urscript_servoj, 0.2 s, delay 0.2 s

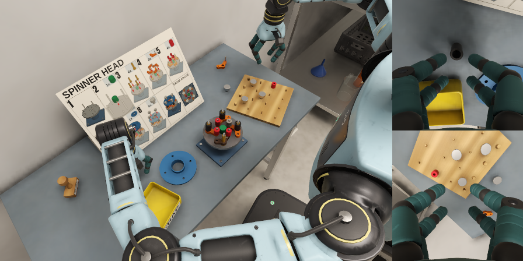R joints 95 72 -87 120 95 -96 6, 406 -283 176, 0 0 -100, 74 67 0, 32, tips 19 -24 131, 19 24 131, -19 24 131, -19 -23 131. L joints 76 47 -83 81 -99 85 -56, 542 272 52, 0 0 -100, 1 -100 0, 28, tips 18 22 131, 19 -22 131, -19 -21 131, -19 22 131. Torso joints 663. Base. Camera 184 406 739, 36 -44 -82, -82 -57 -5
servoj([1.6564, 1.2643, -1.5146, 2.0964, 1.6602, -1.6714, 0.0997]) # right
rq_move(182) # right
set_thumb([0.019, -0.024, 0.131]) # right
set_index([0.019, 0.024, 0.131]) # right
set_middle([-0.019, 0.024, 0.131]) # right
set_ring([-0.019, -0.023, 0.131]) # right
servoj([1.3277, 0.8216, -1.4548, 1.4155, -1.7290, 1.4797, -0.9721]) # left
rq_move(191) # left
set_thumb([0.018, 0.022, 0.131]) # left
set_index([0.019, -0.022, 0.131]) # left
set_middle([-0.019, -0.021, 0.131]) # left
set_ring([-0.019, 0.022, 0.131]) # left
set_torso([0.663])
set_base([0.000, 0.000, 0.0000])

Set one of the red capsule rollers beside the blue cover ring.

set_thumb([0.019, -0.024, 0.132]) # right
servoj([1.3384, 0.8224, -1.4493, 1.4170, -1.7223, 1.4962, -0.9734]) # left
rq_move(192) # left
set_middle([-0.019, -0.022, 0.131]) # left
set_base([0.000, 0.000, 0.0001])
